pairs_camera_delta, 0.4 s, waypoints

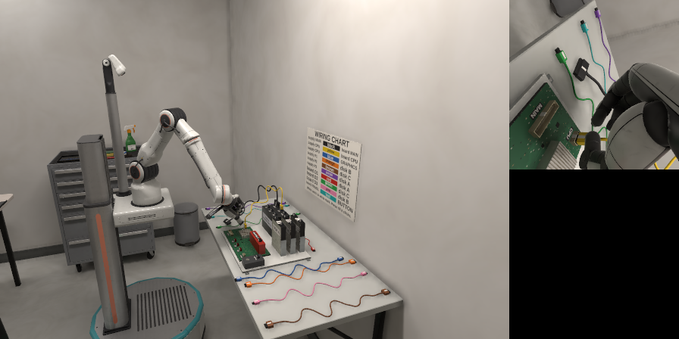R -75 275 1658, 54 72 43, -35 -27 90, 1, tips 24 50 155, 25 83 157, 9 62 105, -14 57 94, -31 55 84. Base. Camera 814, -1 -96 -29

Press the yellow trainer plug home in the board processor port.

position x=+19 y=+5 z=+11 rotation rx=+0.1 ry=+0.8 rz=+0.3 grip=+1 thumb thumb_x=+0 thumb_y=+0 thumb_z=+0 index index_x=+0 index_y=+0 index_z=+0 middle middle_x=+0 middle_y=+0 middle_z=+0 ring ring_x=+0 ring_y=+0 ring_z=+0 little little_x=+0 little_y=+0 little_z=+0 | base forward=+0 left=+0 turn_left=+0.0
